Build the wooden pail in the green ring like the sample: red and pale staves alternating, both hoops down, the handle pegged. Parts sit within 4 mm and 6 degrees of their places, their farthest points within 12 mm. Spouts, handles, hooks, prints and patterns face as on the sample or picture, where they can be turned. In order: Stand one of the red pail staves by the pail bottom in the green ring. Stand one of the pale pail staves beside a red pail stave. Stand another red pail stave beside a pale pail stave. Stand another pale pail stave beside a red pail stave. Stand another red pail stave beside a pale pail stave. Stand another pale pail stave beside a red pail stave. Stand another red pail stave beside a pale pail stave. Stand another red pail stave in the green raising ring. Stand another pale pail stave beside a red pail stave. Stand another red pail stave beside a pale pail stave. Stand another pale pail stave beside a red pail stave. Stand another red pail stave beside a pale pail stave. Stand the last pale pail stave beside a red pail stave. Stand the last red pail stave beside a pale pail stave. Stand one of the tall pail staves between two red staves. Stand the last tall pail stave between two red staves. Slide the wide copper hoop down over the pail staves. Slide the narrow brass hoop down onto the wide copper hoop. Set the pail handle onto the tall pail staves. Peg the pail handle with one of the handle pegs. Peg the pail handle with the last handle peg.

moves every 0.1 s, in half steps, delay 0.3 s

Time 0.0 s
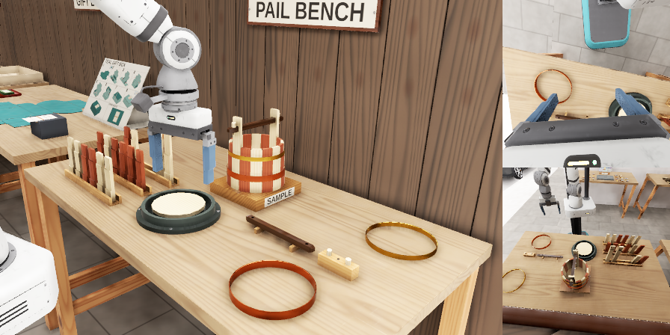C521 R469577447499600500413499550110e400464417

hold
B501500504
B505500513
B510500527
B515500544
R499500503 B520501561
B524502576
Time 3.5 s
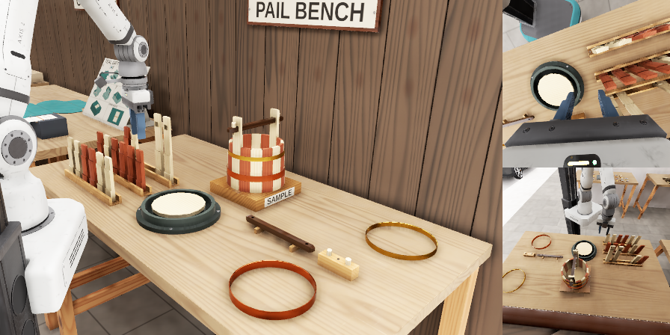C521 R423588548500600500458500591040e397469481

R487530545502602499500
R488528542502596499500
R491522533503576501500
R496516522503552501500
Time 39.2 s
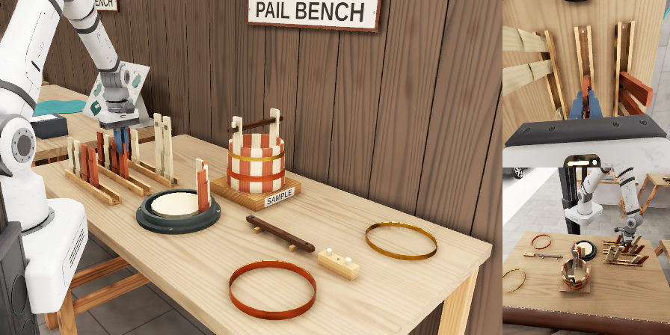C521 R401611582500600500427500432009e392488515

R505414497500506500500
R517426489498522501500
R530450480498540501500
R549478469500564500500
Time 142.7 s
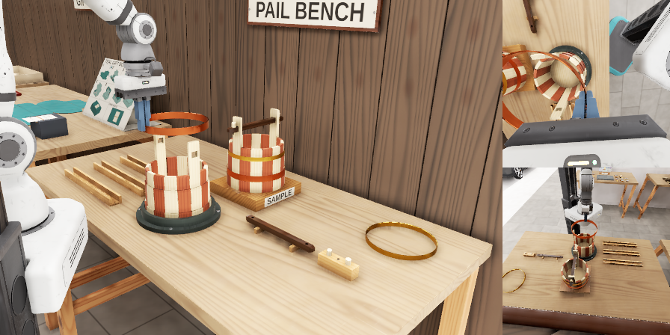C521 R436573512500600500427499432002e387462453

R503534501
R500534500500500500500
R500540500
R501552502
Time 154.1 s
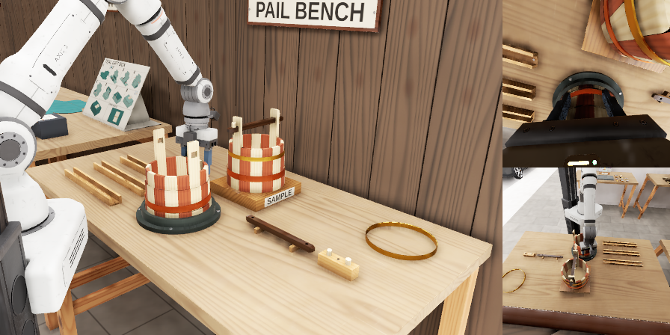C521 R463615548496600493591500458060e425489501

R499524498
R498524501
R498522501
R498526501
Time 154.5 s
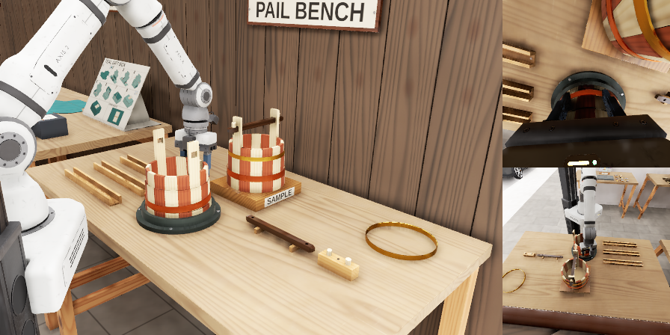C521 R462617547496600493591500458060e426490502

R498528501
R497522499
hold
hold
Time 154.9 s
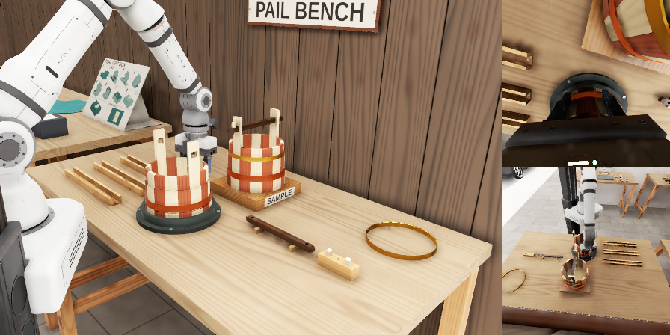C521 R462621547497600493591500458060e427492504

R497506499
R498488501
R502460506
R504430507
R503410505
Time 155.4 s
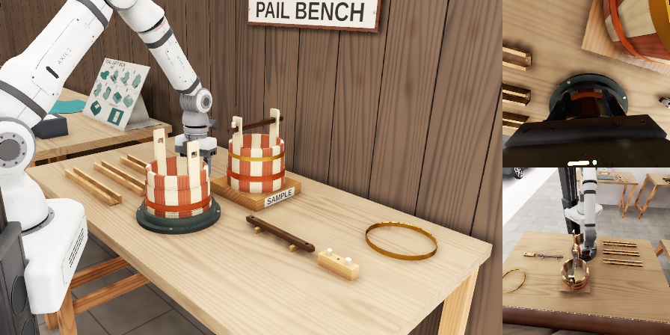C521 R462621547497600492591500458060e427492504

R502406503
R499420503
R500444500
R500474500
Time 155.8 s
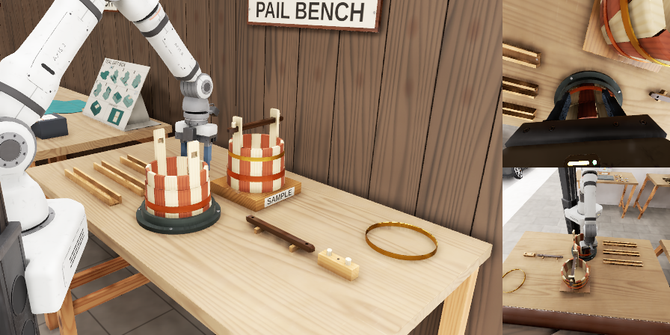C521 R462609548496600493591500458060e423486499

R500492500
hold
R500500500
R501498497500500500468
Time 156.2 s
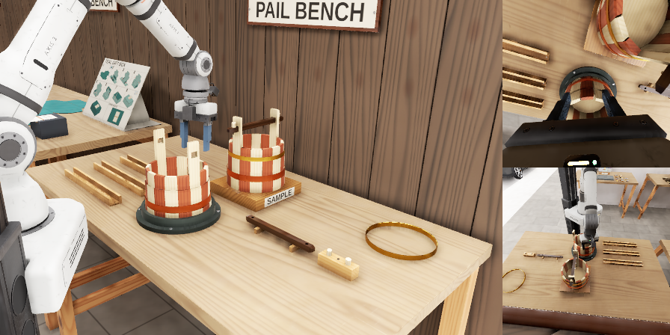C521 R462597548496600493591500459060e420481494

R505490487498494501500
R511482473497488499500
R520482448494478499500
R527490429491470501500
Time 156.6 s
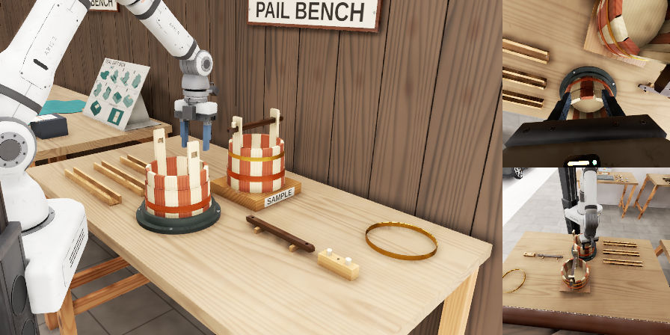C521 R462596548496600493591500459054e420481494

R533506420491466504500
R531524424491466504500
R525526440492472503500
R516520460494482502500
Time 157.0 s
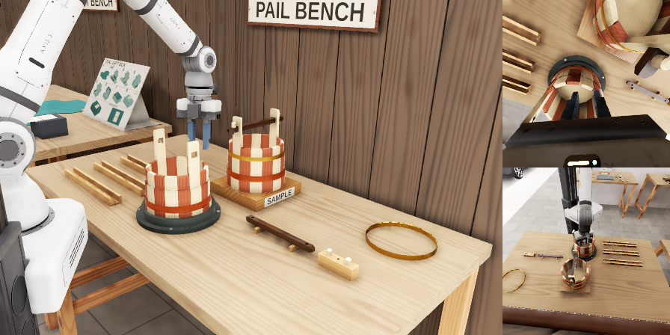C521 R467593537497599488597500475028e419479489

R508510480497492499500
hold
hold
hold
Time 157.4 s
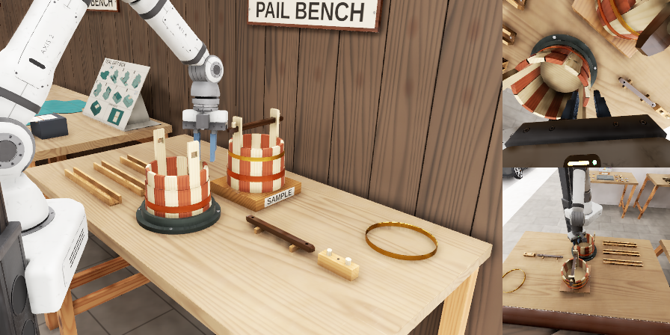C521 R472598526498599483600501492028e423479487

R500512500
R500526500
R500534500
R501536502
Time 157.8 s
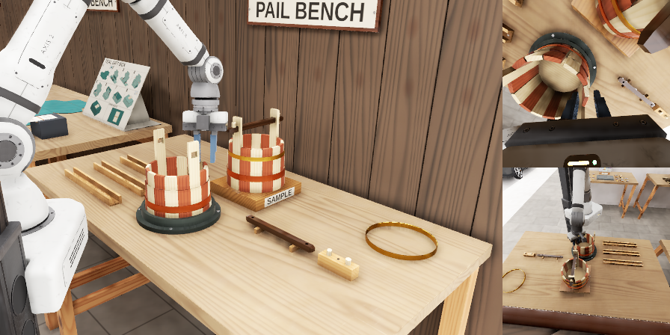C521 R472598525499599483600500493028e423479487

R500534500500502500500
R500528500
R499516498
R499506498
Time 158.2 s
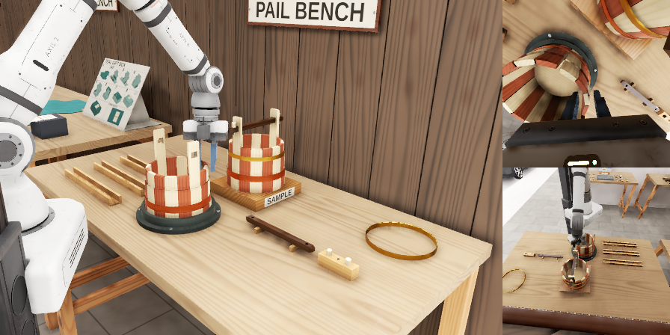C521 R472605525498598483600500492028e426481489

hold
R500500500500500500472
hold
hold
hold
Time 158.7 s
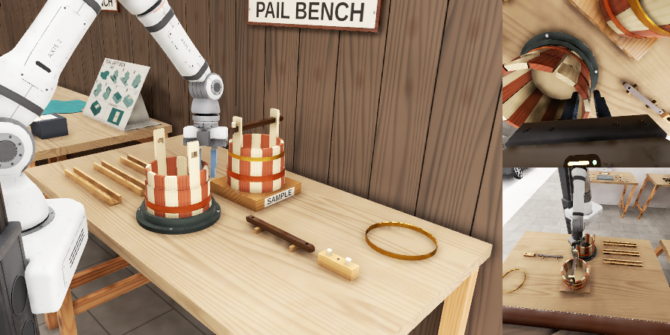C521 R472608525498598483600500492028e427483491

hold
hold
hold
R501498504500496500500
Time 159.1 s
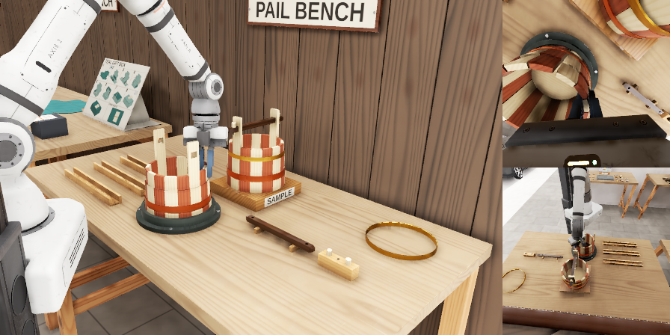C521 R472609525498598483600500492009e427483491

R500498507500490500500
R499500506
R499504503500496500500
hold
hold
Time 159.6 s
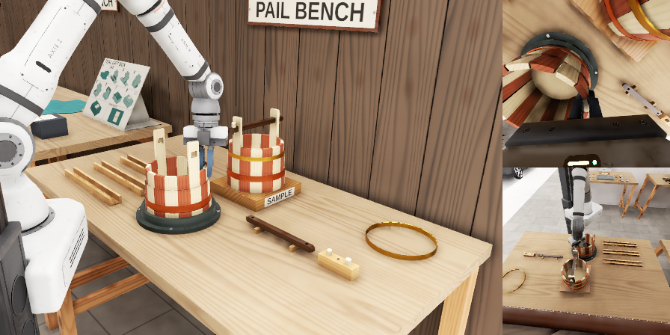C521 R472608526499598483600500495009e427483491

R501502502500500500519
hold
hold
R500502500
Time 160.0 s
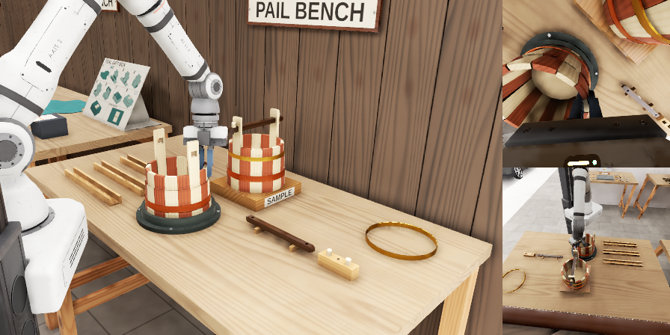C521 R472609526499598482600500496009e427483491

hold
hold
R500488500
R500468500
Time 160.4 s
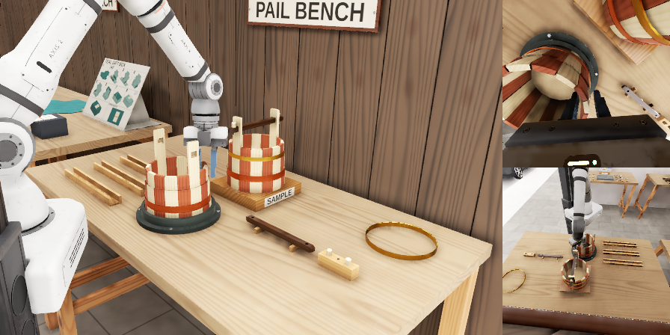C521 R472609526499598482600500496028e427484492

R500436500
R499406498
R502386499
R502382499
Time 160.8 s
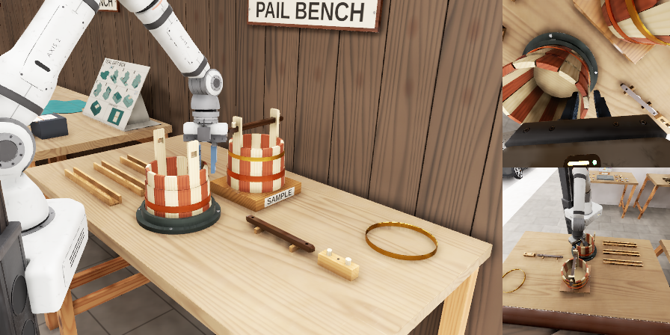C521 R472605526499598482600500497028e426482490

R500398500
R499426498
R500458500
R500482500
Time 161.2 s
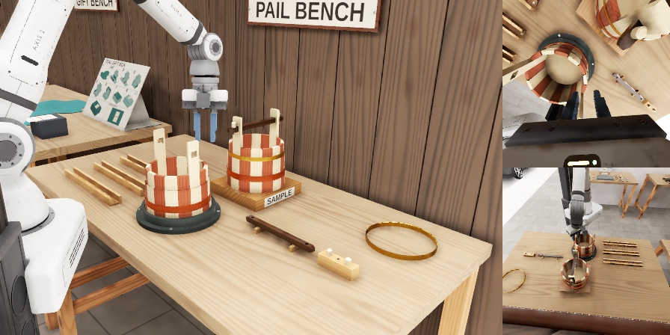C521 R472582526499599483600500497028e418475482

hold
hold
hold
B497500497
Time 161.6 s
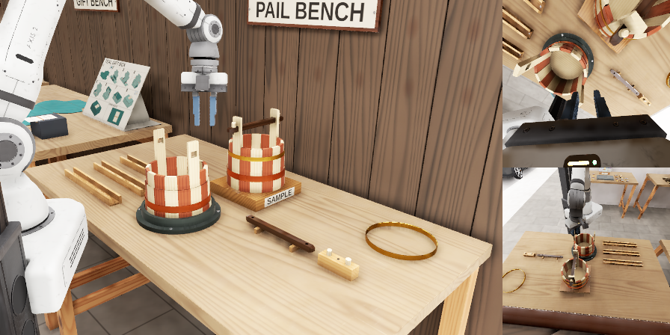C521 R472574526499598483600500497028e414472479

B490500490
B480500477
B470501462
R503498493 B461501449
B455501437
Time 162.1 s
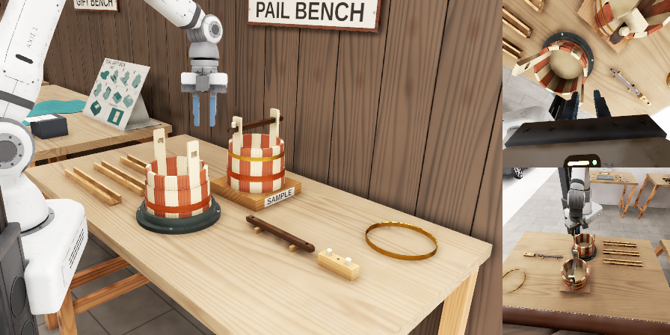C521 R472574525499598482600500496028e415472477

B450502427
R502500499 B448503420
B447504416
B451504416
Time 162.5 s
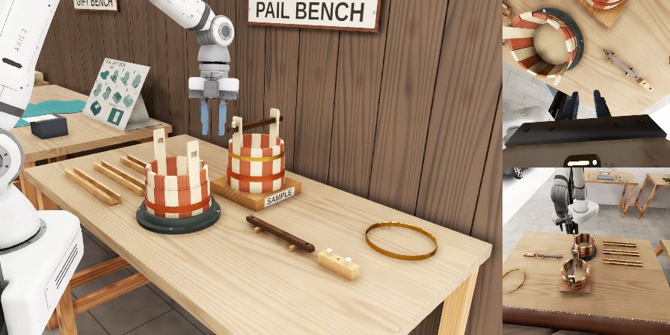C521 R480574502497598483599500488028e419472459

B456504422
B464504431
B472506444
B482506462
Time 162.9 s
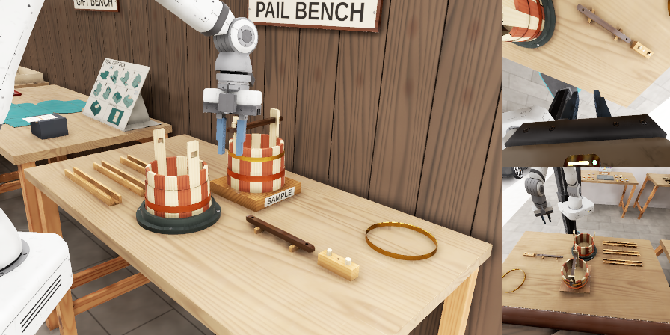C521 R492574464495598483596501473028e425472432

R498500504 B493507478
B503507483
B512508471
B520507449
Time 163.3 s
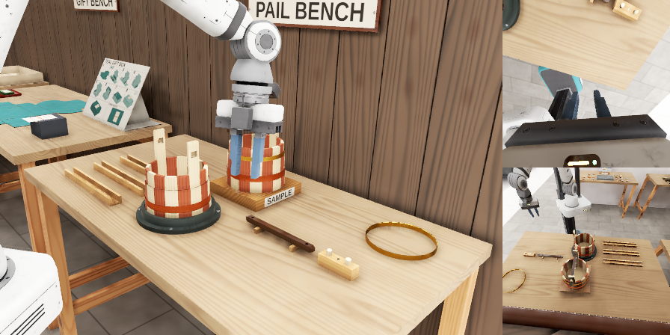C521 R499574437493599485592501461028e428472414

B527506424
R502500499 B532504402
R501500497 B537502385
B538500378
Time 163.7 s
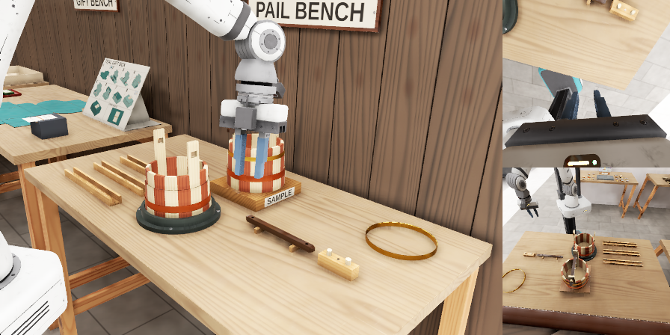C521 R501574439492598484591500459028e430472417

R502500499500502500500 B537499379
B532498389
B527496407
R500502500 B518495431
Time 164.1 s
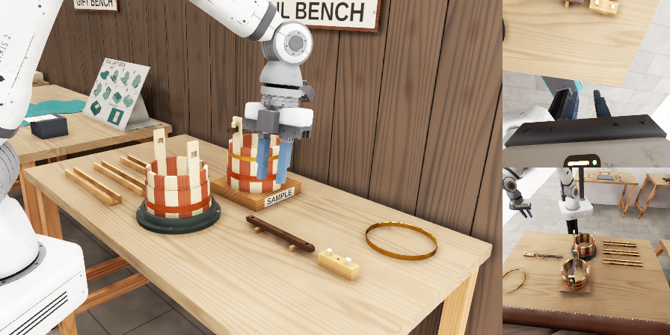C521 R512574432490598486583500445028e438472422

R499502503500498500500
hold
hold
R501500502
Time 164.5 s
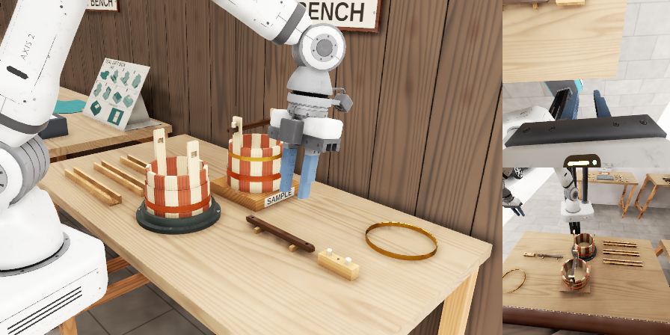C521 R520574418487598488570501429028e445472422

hold
hold
hold
hold
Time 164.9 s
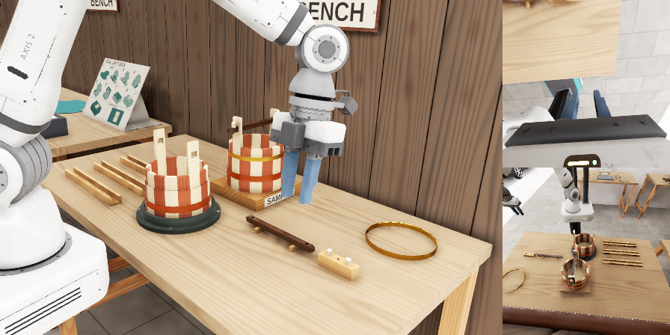C521 R520574415487598488569500428028e446472422

R502502503 B500500500
R510512515502494499500
R524526532503486501500
R543544556506476501500
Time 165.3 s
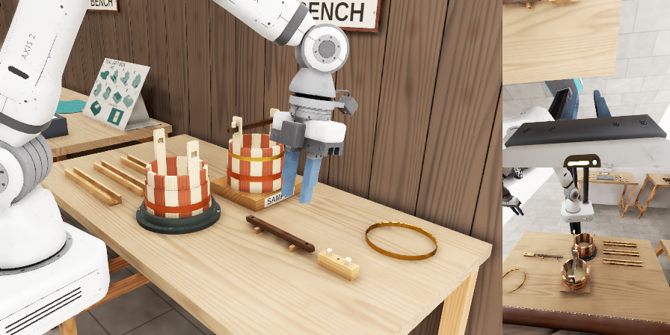C521 R520574415487598488569500427028e446472422

R556558573507468500500
R567568585509464499500
R568570589509462499500
R568572589508462497500
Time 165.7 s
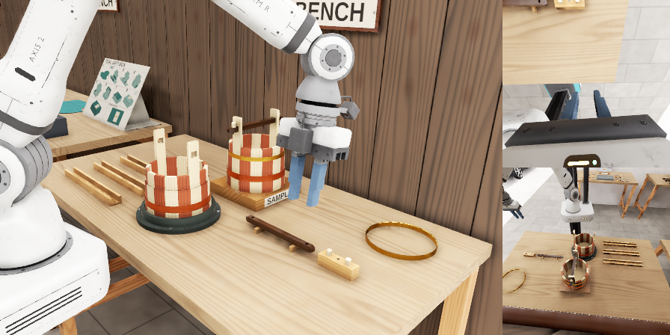C521 R525579422488599489575502434028e451475424

R568572589508462497500
R569570588508462497500
R569570588508460497500
R569570588508460497500
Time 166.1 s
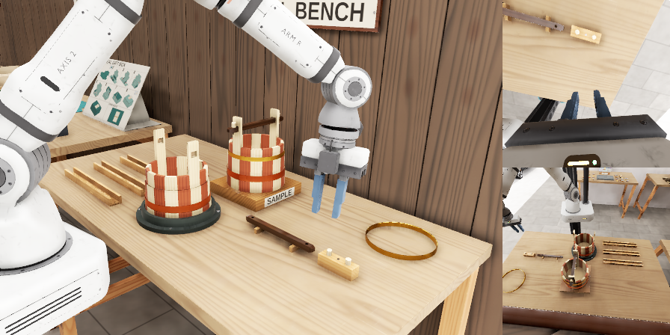C521 R538593439491599492590505457028e466486432

R568570589508462497500
R569570588507462496500
R569570588507462496500
R567570588507462496500
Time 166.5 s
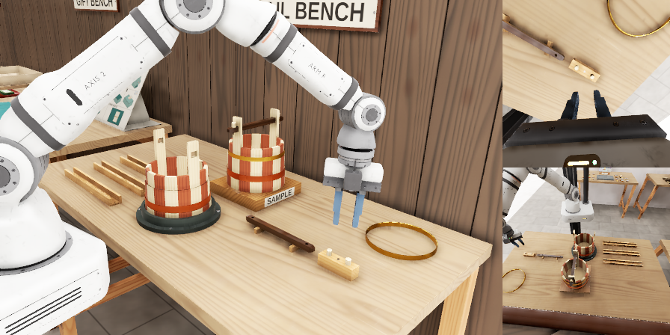C521 R552608458494600495599505484028e479501441

R562564581506464494500
R549550561504472495500
R532532541502482496500
R518514519503490498500
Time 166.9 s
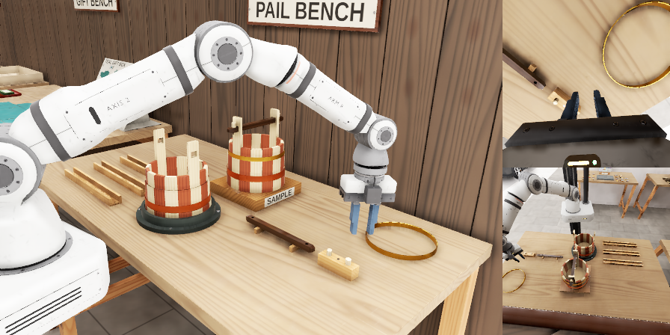C521 R566623476497600498599503511028e489522451

R507504507
hold
hold
R504510499500494500500
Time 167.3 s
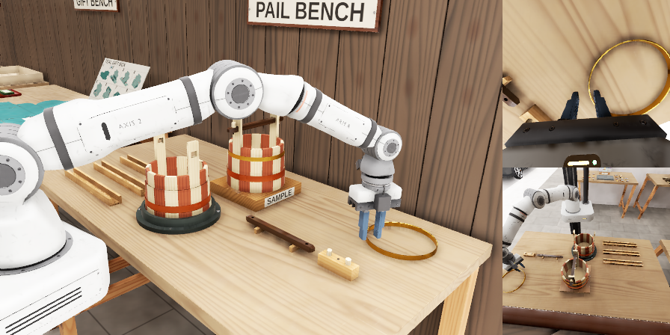C521 R574631486499600499597501526028e493537455

R508520502500490500500
R507528503500492500500
R503526501499496498472
R500514500
